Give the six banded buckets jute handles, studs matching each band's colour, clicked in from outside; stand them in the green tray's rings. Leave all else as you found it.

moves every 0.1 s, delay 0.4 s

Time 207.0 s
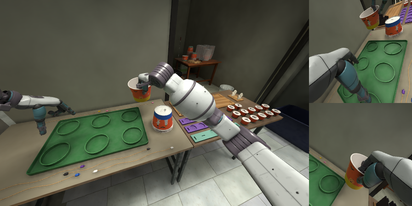C535 R485580395484593534461463584000t522550653i534568654m509566653e591596314 L384592341501600500466500406084t521514652i522372653m509445593e331526206 E500535

B486499571
B487499565
B489499556
B491499546
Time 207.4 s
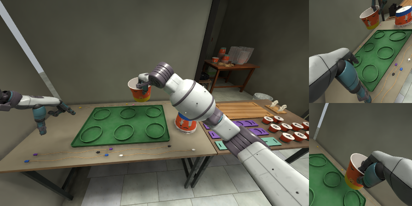C535 R485580395484593534461463584000t522550653i534568654m509566653e591596314 L384592341501600500466500406084t521514652i522372653m509445593e331526207 E500535

B493499535
B496500523
hold
hold
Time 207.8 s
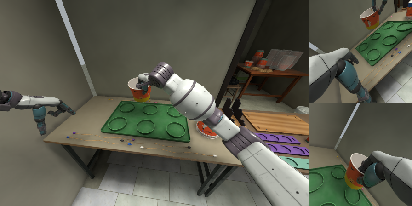C535 R485580395484593534461463584000t522550653i534568654m509566653e593596314 L384592342501600500466501406084t521514652i522372653m509445593e332526210 E500535

hold
hold
hold
hold
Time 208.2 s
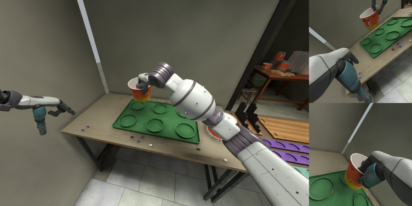C535 R485580395484593534461463584000t522550653i534568654m509566653e595596313 L384592342501600500466501406084t521514652i522372653m509445593e332526213 E500535

hold
hold
hold
Rt501508498m499495498
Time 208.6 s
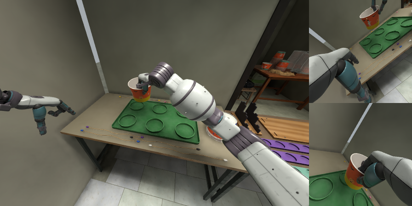C535 R485580395484593534461463584000t522550653i534568654m509566653e594596312 L384592341500600500466500406084t521514652i522372653m509445593e332526212 E500535

hold
hold
hold
hold
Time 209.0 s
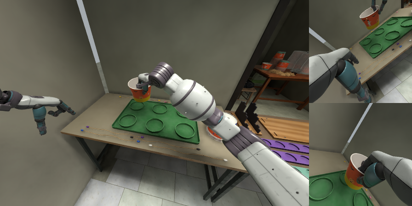C535 R485580395484593534461463584000t522550653i534568654m509566653e594596312 L384592341500600500466500406084t521514652i522372653m509445593e332526212 E500535

hold
hold
hold
hold
hold
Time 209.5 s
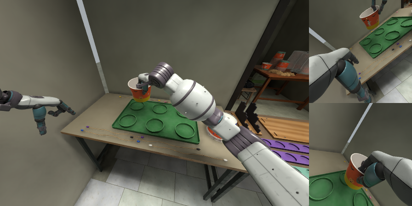C535 R485580395484593534461463584000t522550653i534568654m509566654e594596312 L384592341500600500466500406084t521514652i522372653m509445593e332526212 E500535

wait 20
Rt500507498i500497499
hold
hold
hold
hold
hold
hold
hold
hold
hold
hold
hold
R500501501 Lt500496501i500501500
R497504506 Lt500492501i500504501
R494509514 Lt500489501i500507501
R489517526 Lt500489501i500506500
R484525536 Lt500489500i500506499
R481530543 Lt500489500i500504498
R480532546e473501507 Lt500489500
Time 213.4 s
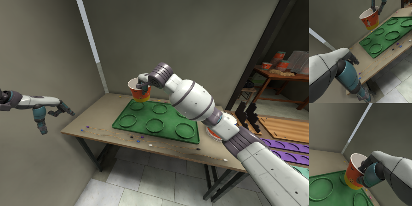C535 R484582398484593534461463584000t522550653i534568654m509566654e593597313 L384592341500600500466500406073t522506653i522380656m509445593e332526212 E500535

R480533546e472499507 Lt500491498i499503499
R482535543e471501506 Lt501490491i499506500
R484538536e474504503 Lt502489485i500509496
R487538529 Lt502490482i501510491
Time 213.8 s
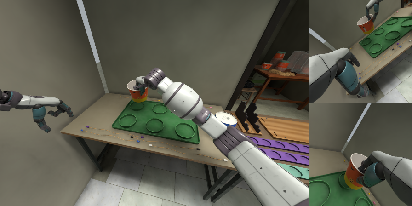C535 R476594415484593533460464584000t522550653i534568654m509566654e582598315 L384592341500600500466500406055t522493653i522389655m509445593e332526212 E500535

R492530520 Lt502493488i502509487
R496521512 Lt501493493i503509484
R498510505 Lt500492498i502509489
Lt500490499i502509494
